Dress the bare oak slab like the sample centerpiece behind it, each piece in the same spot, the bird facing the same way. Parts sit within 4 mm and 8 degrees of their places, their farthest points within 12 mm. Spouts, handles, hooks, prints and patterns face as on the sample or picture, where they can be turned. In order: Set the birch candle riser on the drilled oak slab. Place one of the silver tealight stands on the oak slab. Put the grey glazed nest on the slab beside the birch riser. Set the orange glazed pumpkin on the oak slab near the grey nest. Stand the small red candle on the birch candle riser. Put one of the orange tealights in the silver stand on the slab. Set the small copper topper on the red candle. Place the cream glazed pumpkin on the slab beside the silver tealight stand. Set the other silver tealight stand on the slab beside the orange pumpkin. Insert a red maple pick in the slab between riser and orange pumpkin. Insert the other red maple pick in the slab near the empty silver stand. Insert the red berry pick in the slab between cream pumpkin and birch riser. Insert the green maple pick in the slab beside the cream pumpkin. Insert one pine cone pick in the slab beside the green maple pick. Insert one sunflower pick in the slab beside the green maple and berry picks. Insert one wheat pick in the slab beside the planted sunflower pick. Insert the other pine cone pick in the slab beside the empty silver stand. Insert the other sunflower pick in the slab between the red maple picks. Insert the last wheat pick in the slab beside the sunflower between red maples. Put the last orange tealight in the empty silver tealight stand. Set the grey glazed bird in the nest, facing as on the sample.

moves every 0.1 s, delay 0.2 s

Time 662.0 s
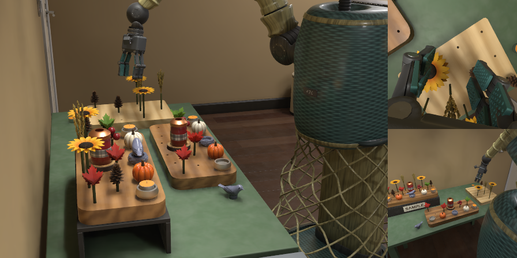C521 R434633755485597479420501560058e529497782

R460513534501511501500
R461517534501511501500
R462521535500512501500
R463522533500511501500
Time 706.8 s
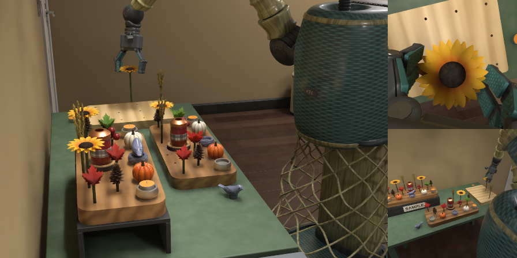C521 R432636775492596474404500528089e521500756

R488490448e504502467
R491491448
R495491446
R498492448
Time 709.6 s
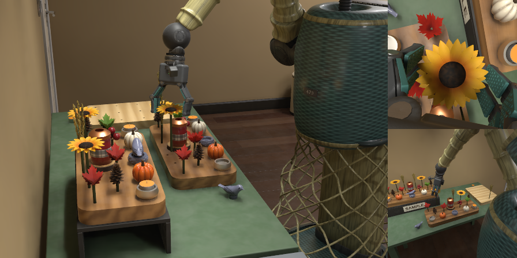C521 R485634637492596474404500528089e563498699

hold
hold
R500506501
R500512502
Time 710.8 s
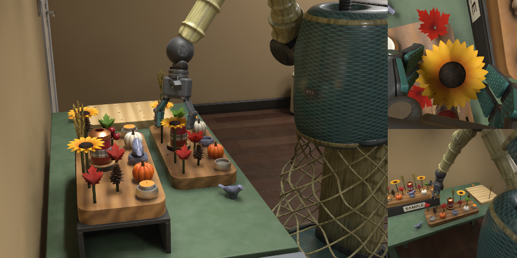C521 R486644637492596474404500528089e556500698

hold
R500505500
R500511500
R500513500
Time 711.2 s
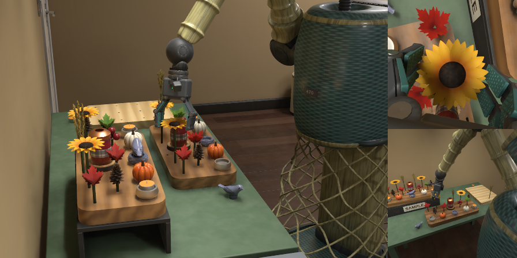C521 R486645637492596474404500528089e555501698

R501511500
R501507500
R500503500500500501520
R500503500e501502498
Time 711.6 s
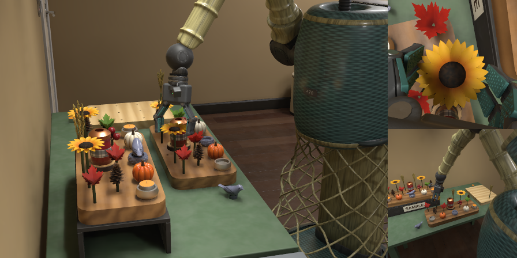C521 R486650637492596474404500528089e552502697

R500503500500500500500e501502498
Re501500499
R501496500
R500487500
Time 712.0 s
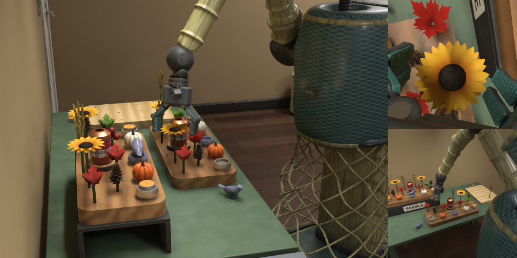C521 R486651637492596474404500528109e552503697

R500475502500500500496
R499464510
R498458521501500500490e525481519
R496460531e523481523
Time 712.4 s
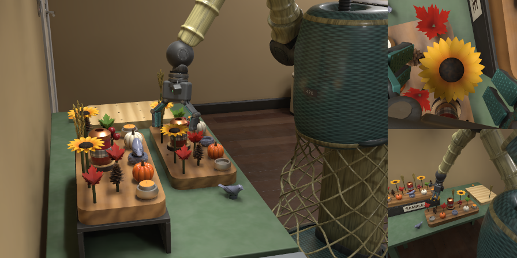C521 R486643638492596474404500528107e558498701

R495465537501500499494e518482527
R494474543e511484529
R494483549501500499495e505486530
R494490551502500499500e501488530
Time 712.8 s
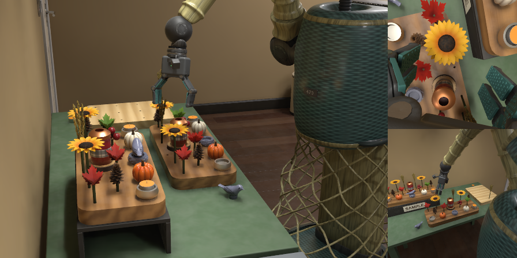C521 R484626652492596474404500528093e566490712

R494494552502500500495e499490529
R493497552502500500500e498492529
R493498553502500499494e496493528
R493500553e496494527
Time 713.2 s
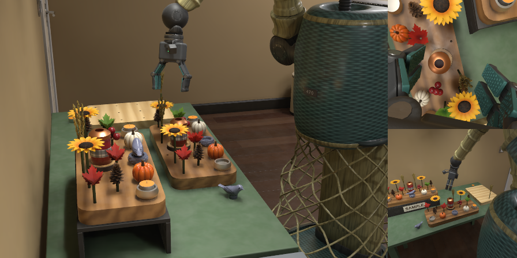C521 R481622674493597476404500528084e566485727

R494501552502500500495
R494500552502500500500
R494500553502500500495
R493500553
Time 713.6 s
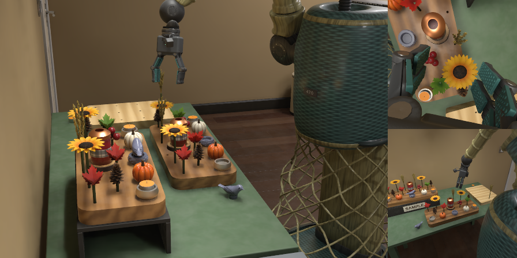C521 R478622697493597477404500528073e563483740

R493501553502500499496e496498523
R493500552e498499515
R493500552502500500500e500499508
R494500553502500500500e499500504
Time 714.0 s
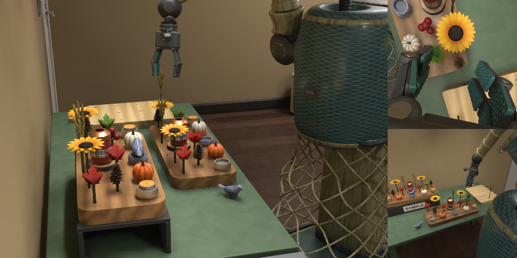C521 R475622721494597478404501528064e562482752

R494500553502501500492e497500504
R493500553503501500500e494501506
R493501552e492502508
R493501553e491503507
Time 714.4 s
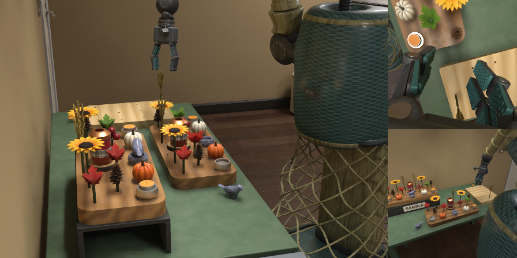C521 R472622744494598480404500529056e561482757

R493500553502500499500e488504496
R493500552e483506483
R493501548502500500500e479508477
R495506535e478508479
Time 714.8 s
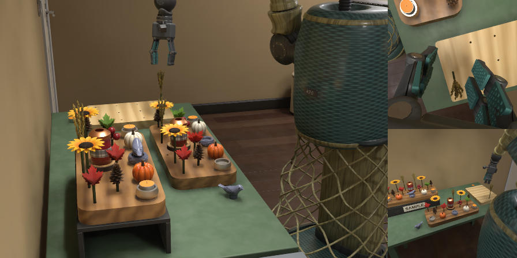C521 R469622767495598481404501529056e556483757

R497510521502500500500e480508483
R498507509e488506489
R499502502
hold
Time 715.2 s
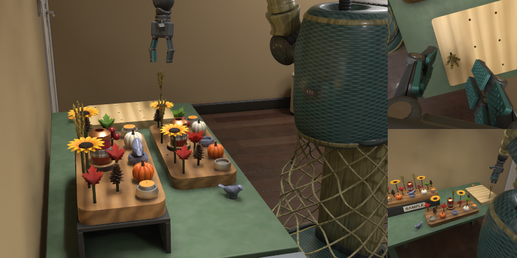C521 R467625780495598482404500529056e548486751

hold
R500508498e492504490
R499516497e484508484
R499522495e482508492
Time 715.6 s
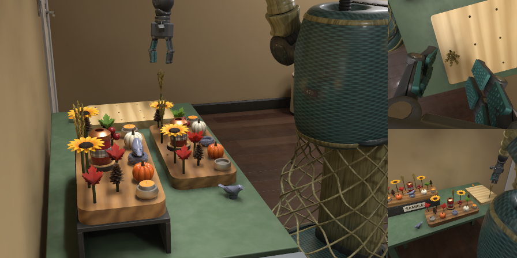C521 R467626780495598483404500529056e547487749

R500524496e483507502
R500521497
R500516498
R499510497
